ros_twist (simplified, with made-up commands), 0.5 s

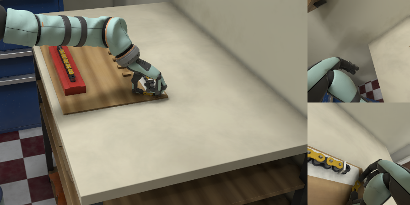R 459 -679 833, 0 0 -100, 60 -80 0, 14, tips 14 20 90, 14 57 91, 5 36 62. L 466 -56 1175, 0 0 -100, -100 0 0, 81, tips 13 10 103, 18 -89 104, 3 -90 105. Camera -212 -1378 1426, 59 60 -54, 73 -69 4

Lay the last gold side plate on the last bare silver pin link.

right_twist: {linear: {x: -0.022, y: 0.058, z: 0.001}, angular: {x: 0.00, y: 0.00, z: 0.00}}
right_gripper: {position: 0.011}
right_thumb: {thumb_x: 0.000, thumb_y: 0.004, thumb_z: 0.000}
right_index: {index_x: 0.001, index_y: -0.006, index_z: 0.001}
right_middle: {middle_x: 0.000, middle_y: 0.000, middle_z: -0.005}
left_twist: {linear: {x: 0.000, y: 0.000, z: 0.000}, angular: {x: 0.00, y: 0.00, z: 0.00}}
left_gripper: {position: 0.081}
left_thumb: {thumb_x: 0.000, thumb_y: 0.000, thumb_z: 0.000}
left_index: {index_x: 0.000, index_y: 0.000, index_z: 0.000}
left_middle: {middle_x: 0.000, middle_y: 0.000, middle_z: 0.000}
